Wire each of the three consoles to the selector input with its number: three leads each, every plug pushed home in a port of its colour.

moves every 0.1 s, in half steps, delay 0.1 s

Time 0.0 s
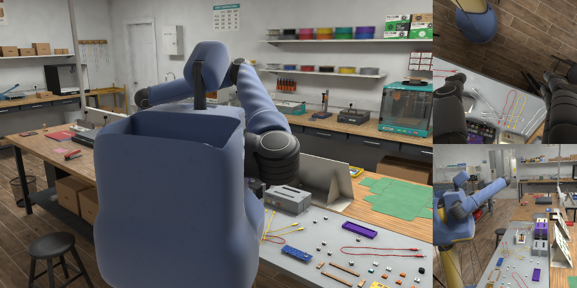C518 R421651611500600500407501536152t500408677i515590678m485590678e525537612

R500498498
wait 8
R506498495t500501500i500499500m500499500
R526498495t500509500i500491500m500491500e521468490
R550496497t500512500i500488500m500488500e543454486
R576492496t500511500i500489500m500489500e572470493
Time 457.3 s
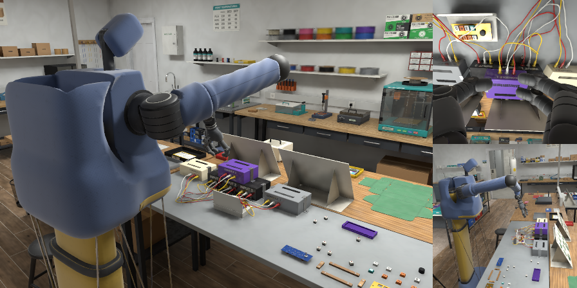C518 R501657690522594526425500566044t500466659i515532660m485532660e559533607

hold
hold
hold
R494496501
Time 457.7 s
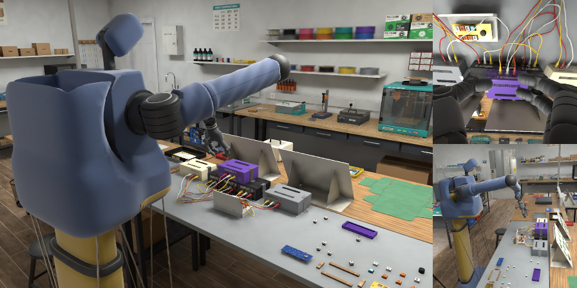C518 R501657690522594526425500566044t500466659i515532660m485532660e559533607

R494496501
hold
hold
R499522506t500498500i500503501m500503501
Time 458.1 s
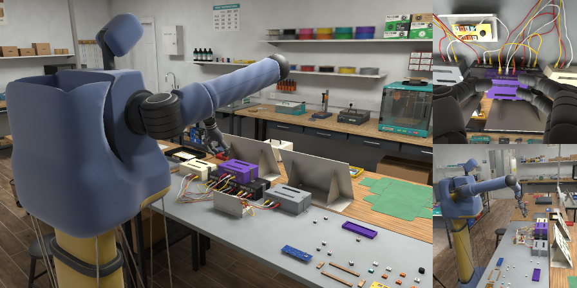C518 R501657690522594526425500566044t500466659i515532660m485532660e559533608

R502548516500502498500t500494508i500511514m500512514
R506566521t500484517i500513515m500513515
R507574525498500498500t500485516i500509512m500510512e488550525
R509576525498500498500i500508506m500508506
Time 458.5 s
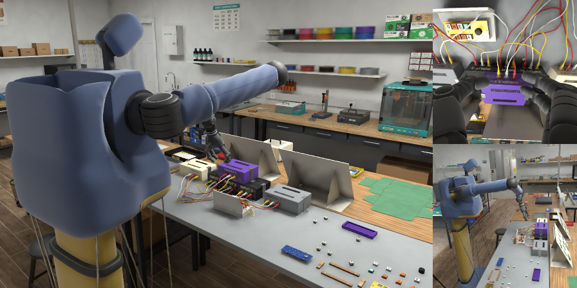C518 R503671694523594524425502567071t500452674i515545675m485546675e557542613

R506574523500500498500t500496503
R506566519500502498500t500499500
R504554516i500501501
R501528510500500498500
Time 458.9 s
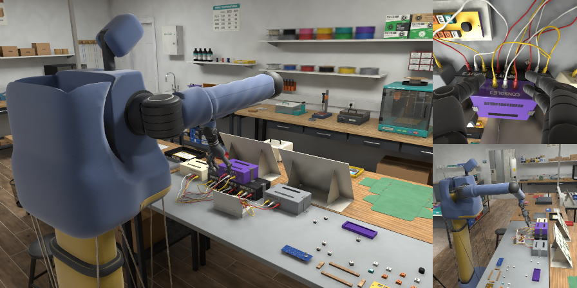C518 R504686699524594522426503567080t500449677i515551678m485551678e555553617

hold
Rt500499500
hold
hold
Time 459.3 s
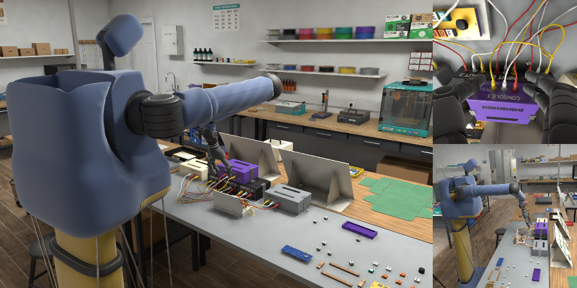C518 R505687700525594522426504567080t500448677i515551678m485551678e554554618

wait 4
R498498498
hold
R498498500
hold
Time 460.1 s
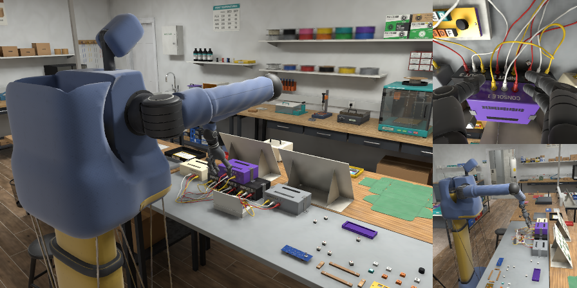C518 R505687700525594522426504567080t500448677i515551678m485551678e554554618

hold
R505510510
R516524518e498520504
R518534522e498522502
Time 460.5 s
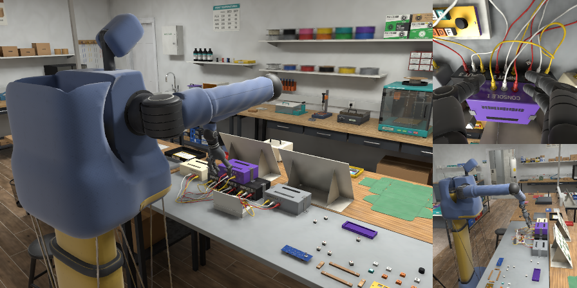C518 R506689701525594522426504567080t500448677i515551678m485551678e554556618

R516536520
R509538513
R503536506
R500540502
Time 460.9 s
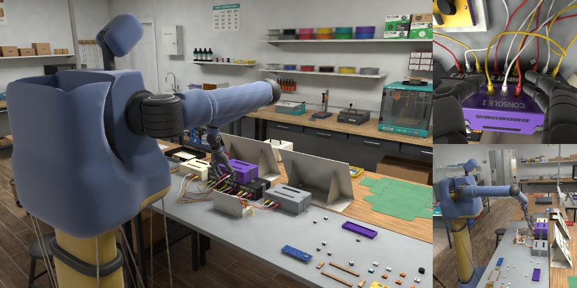C518 R510698705525594522426504567080t500448677i515551678m485551678e553562619

R498540502
R498538502e496528504
R500532502e498524502
R500518500e500516500
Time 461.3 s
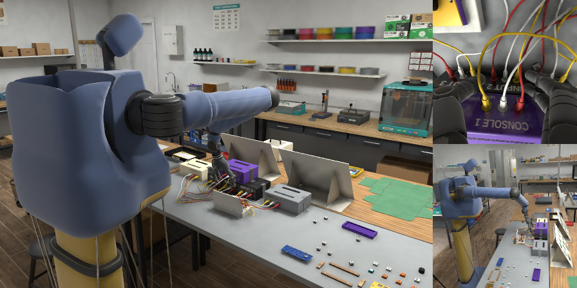C518 R510706706525594522426504567080t500448677i515551678m485551678e552568620

R498506498
hold
Rt500504500i500496500m500496500
Rt500510491i500488488m500488489
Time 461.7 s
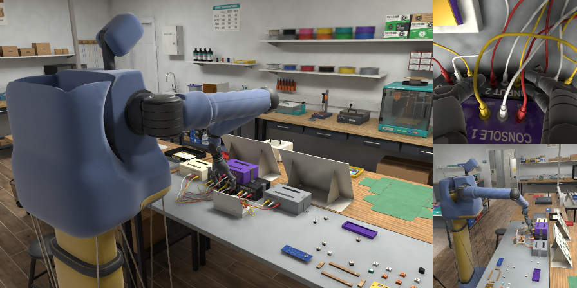C518 R510708706525594522426504567080t500448677i515551678m485551678e552568620

Rt500512487i500488487m500488488
Rt500512484i500488484m500487484
Rt500511489i500490491m500489491
Ri500489495m500489495
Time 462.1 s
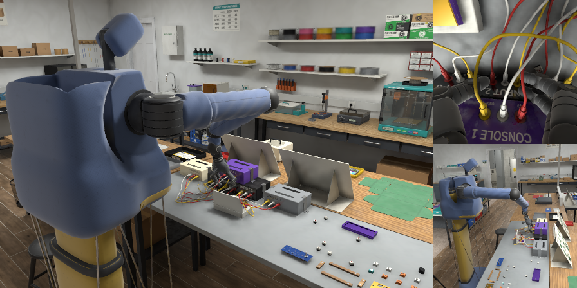C518 R510708706525594522426504567050t500462662i515535663m485535663e552568620

Ri500490498m500491498
Rt500502499i500487499m500488499
Rt500503500i500495499m500494499
Rt500506501i500495500m500495500
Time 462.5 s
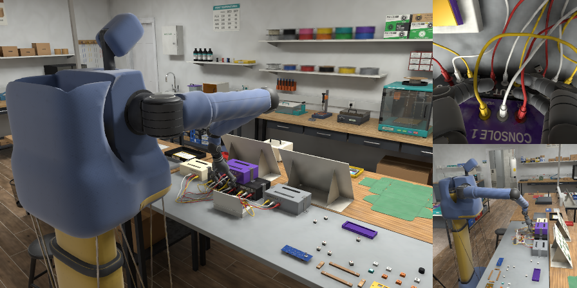C518 R510708706525594522426504567031t500469658i515522660m485523660e552568620

Rt500511500i500497500m500496500
Rt500501499i500498499m500498499
Rt500505497i500493498m500493498
Rt500503500i500499500m500499500
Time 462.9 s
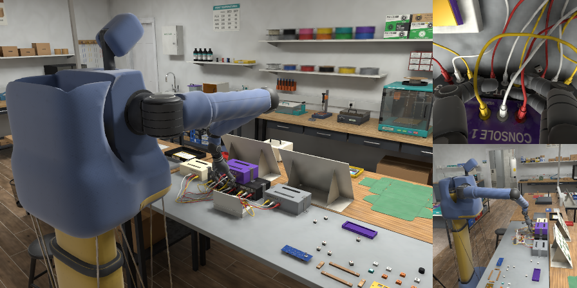C518 R510708706525594522426504567020t500476658i515519659m485518660e552568620

Ri500500501
Rt500500501i500501501m500501501
Rt500505497i500496498m500496498
Rt500502500i500501500m500501500
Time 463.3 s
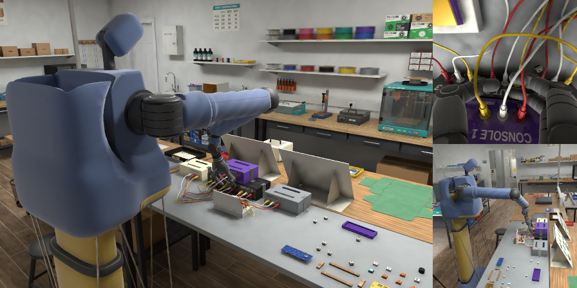C518 R510708706525594522426504567016t500479658i515517660m485517660e552568620

Ri500501501
Rt500499502
Rm500501501
R498500500
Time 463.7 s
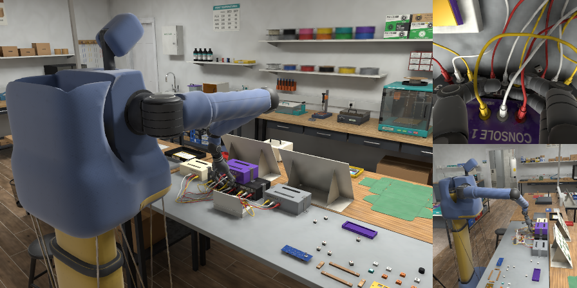C518 R510708706525594522426504567014t500481658i515517660m485518660e552568620

R498512502
R498524502
R500528502
R500526502
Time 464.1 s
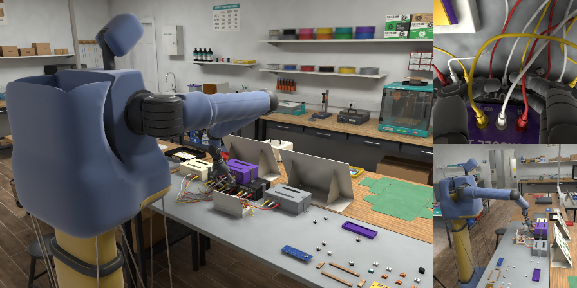C518 R511713706525594522426504567014t500481658i515517660m485518660e551572621

R498522502
R498516500
hold
hold
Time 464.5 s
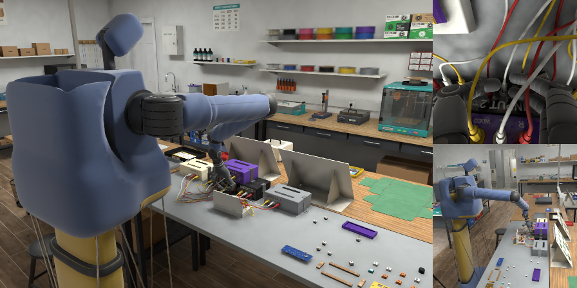C518 R511717707525594522426504567014t500481658i515517660m485518660e551575621

Rt500504500i500496500m500496500
Rt500505500i500495500m500495500
R498500500t500505500i500495500m500495500
Rt500504500i500495500m500495500
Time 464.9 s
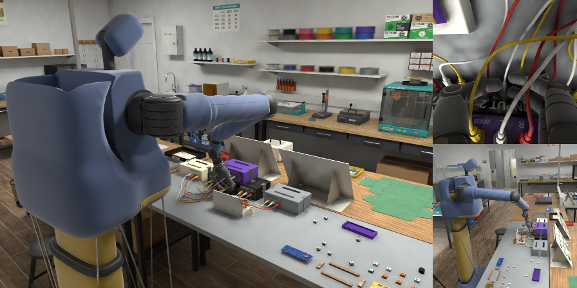C518 R511717707525594522426503567006t500485658i515514660m485513660e551575621

Rt500500501i500495500m500495500
Rt500498500i500495500m500499500
Ri500494499m500500499
Ri500494499
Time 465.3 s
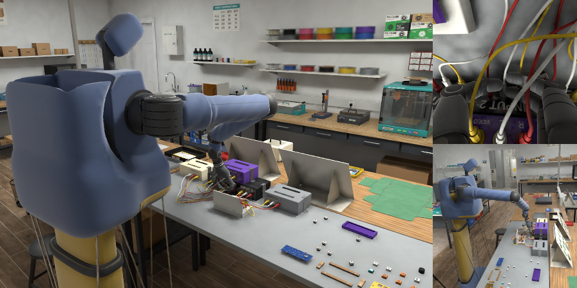C518 R511717707525594522426503567004t500484659i515509661m485511660e551575621

Ri500494500
R498498498t500501500i500499499
Rt500508497i500495497m500495498
Rt500514492i500490493m500489495
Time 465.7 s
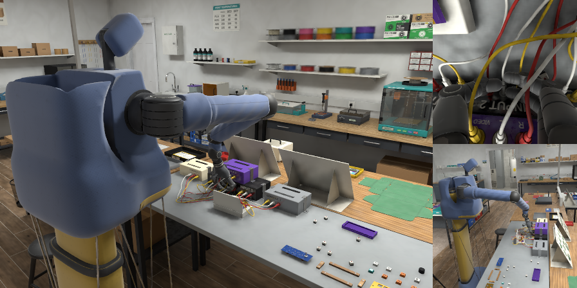C518 R511717707525594522426504567002t500485659i515507661m485511660e551575621

Rt500518489i500486491m500486493
Rm500485492
Ri500488492
Rt500518488m500484492
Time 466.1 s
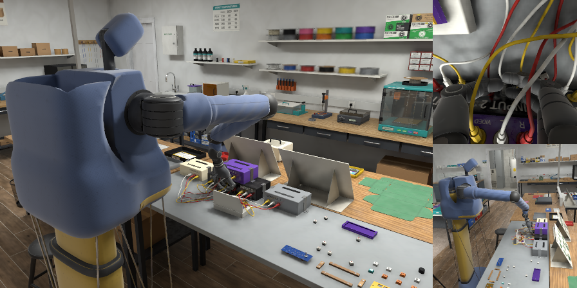C518 R511717707525594522426504567000t500486659i515504659m485512660e551575621

hold
hold
R496498502i500488493
R498498504
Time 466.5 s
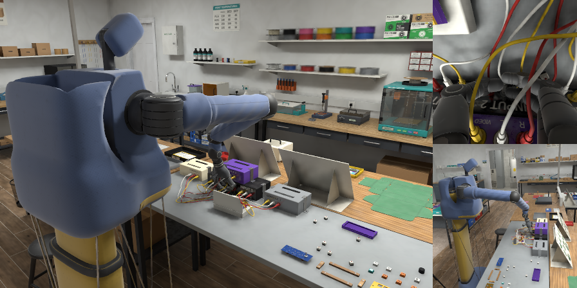C518 R511717707525594522426504567000t500486660i515503659m485511660e551575621

R499498506
R501498508e498500502
R503498510e498500502
R501498510t500517489i500487491m500492497e498500502
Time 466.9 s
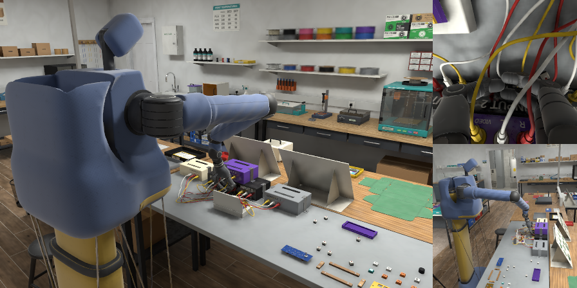C518 R512717707525594522426504567000t500489658i515504660m485501655e550574621

Rt500516490m500494498
Rt500511494i500489493
Rt500512494i500488493
Rt500512493i500488492m500493497
Rm500492497
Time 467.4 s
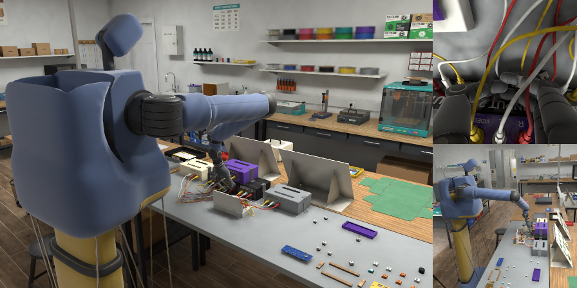C518 R511717707525594523426503567000t500494656i515501660m485502656e550574621

Rt500512492
R500498502
R498498500
Rt500508494i500493493m500496498
R498498500t500498500i500505498m500506502
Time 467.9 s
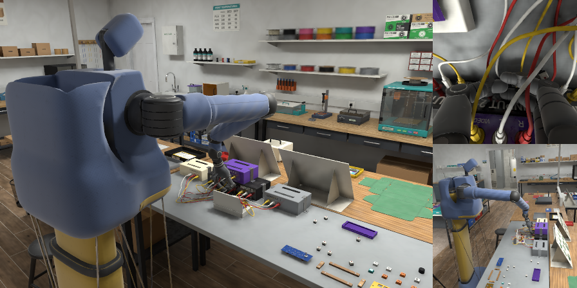C518 R511717707525594523426503567000t500494656i515501660m485502656e550574621

Rt500489503i500512499m500514504
Rt500486504i500513500m500515504
Rt500486504i500516502
Rt500489503i500510502
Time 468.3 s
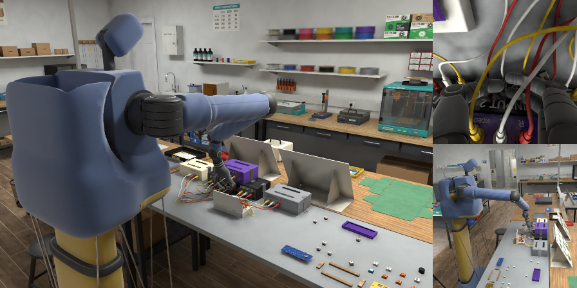C518 R511717707525594523426504567010t500482659i515514659m485516660e550574621

Rt500493501
R496498500i500504501
R496496500t500498500
R496492500t500500501
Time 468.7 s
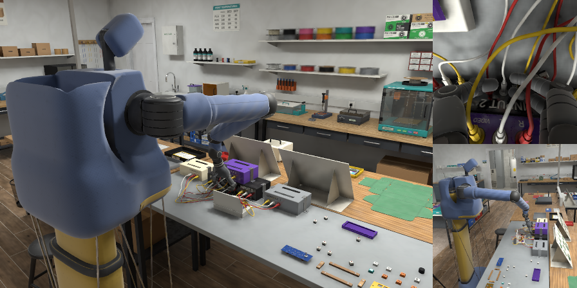C518 R511717707525594522426504567020t500476659i515518660m485518660e550574622

R496486498t500502500
R496482496t500503500
R496486496t500504499i500499500
Ri500498500
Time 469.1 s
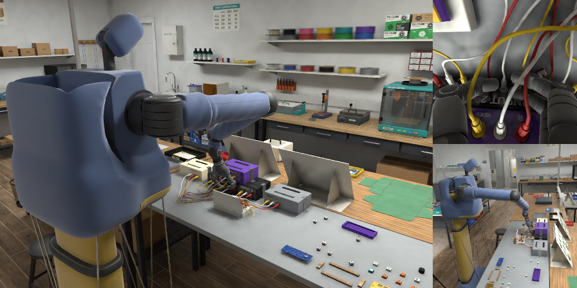C518 R511714707525594523426503567018t500479659i515520660m485518660e551572621

hold
Ri500498500
Rt500501500
R498504500502500500500
R500512500
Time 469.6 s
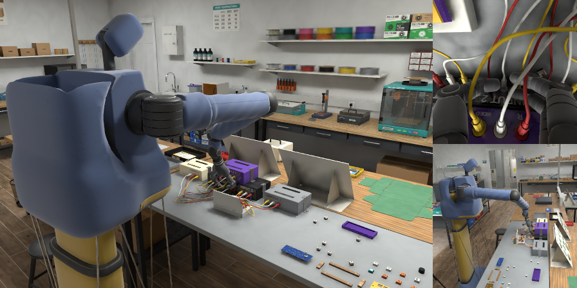C518 R511715707525594523426503567015t500481659i515518660m485518660e551573621

R500514498
R500512498
hold
hold
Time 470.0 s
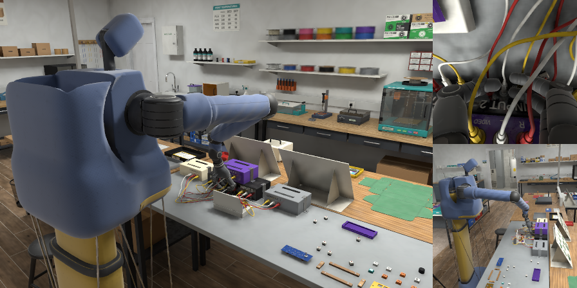C518 R511717707525594523426503567014t500481659i515518660m485518660e551575621

Rt500502500i500498500m500498500
Rt500504500i500495500m500495500
Rt500504500
Rt500504500i500495500m500495500
Rt500504500i500495500m500495500
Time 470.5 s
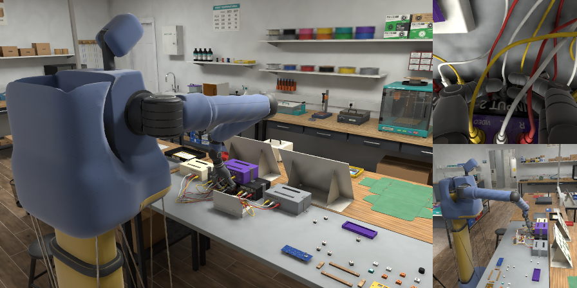C518 R511717707525594523426503567007t500485659i515514660m485514660e551575621

R498500500500500500500i500495500m500495500
Rt500498500i500495500m500500499
Ri500494499m500500499
Ri500494499
